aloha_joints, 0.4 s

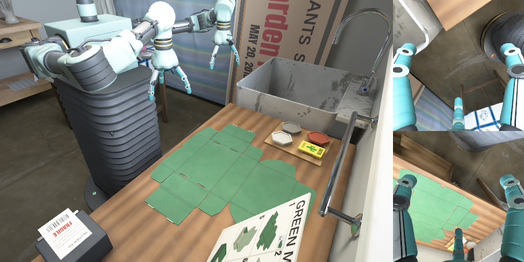R joints 97 7 -75 107 -125 130 145, 381 38 991, 0 0 -100, 0 100 0, 142, tips 0 -82 147, 71 41 147, -71 41 147. L joints 86 76 -62 115 -139 146 -108, 373 422 982, 0 0 -100, 0 -100 0, 142, tips 0 82 147, 71 -41 147, -71 -41 147. Torso joints 283. Base. Camera 931 -494 1362, -49 63 -60, 79 61 0
[1.498, 1.325, -1.085, 2.008, -2.427, 2.547, -1.882, 1.00, 0.000, 0.082, 0.147, 0.071, -0.041, 0.147, -0.071, -0.041, 0.147, 1.693, 0.127, -1.307, 1.860, -2.188, 2.262, 2.528, 1.00, 0.000, -0.082, 0.147, 0.071, 0.041, 0.147, -0.071, 0.041, 0.147, 0.283, 0.000, 0.000, 0.000]

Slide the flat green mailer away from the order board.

[1.429, 1.161, -1.008, 1.835, -2.333, 2.407, -1.501, 0.88, 0.000, 0.076, 0.146, 0.066, -0.038, 0.146, -0.066, -0.038, 0.146, 1.666, 0.282, -1.297, 1.838, -2.262, 2.177, 2.460, 0.88, 0.000, -0.076, 0.146, 0.066, 0.038, 0.146, -0.066, 0.038, 0.146, 0.281, 0.000, 0.000, 0.000]
